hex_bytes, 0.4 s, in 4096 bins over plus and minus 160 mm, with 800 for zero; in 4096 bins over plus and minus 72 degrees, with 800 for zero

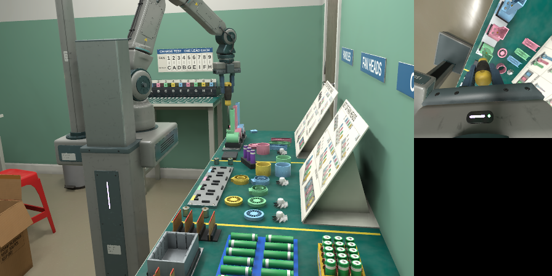R 79 223 1713, 0 100 1, 94 -1 35, 31. Base. Camera 1285, -1 24 97, 100 4 0

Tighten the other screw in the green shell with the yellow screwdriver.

7E87D080881380927BFF6800800800
